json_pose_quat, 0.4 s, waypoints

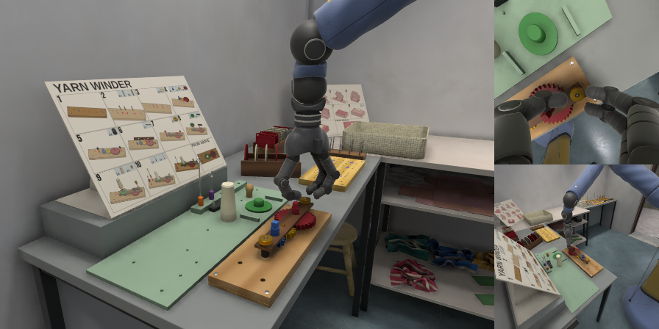R 482 -754 63, -2 -2 -100, -67 -74 3, 27, tips 0 -26 159, 15 23 160, -15 24 160. Base. Camera 320 -13 373, 38 -88 -29, -92 -39 0
{"arm": {"position": [0.482, -0.754, 0.063], "rotation": [0.013, 0.933, -0.359, -0.007], "gripper": 0.027, "thumb": [0.000, -0.026, 0.159], "index": [0.015, 0.023, 0.160], "middle": [-0.015, 0.024, 0.160]}, "base": [0.000, 0.000, 0.000]}

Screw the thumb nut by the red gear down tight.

{"arm": {"position": [0.483, -0.753, 0.052], "rotation": [-0.002, 0.964, -0.268, -0.001]}}
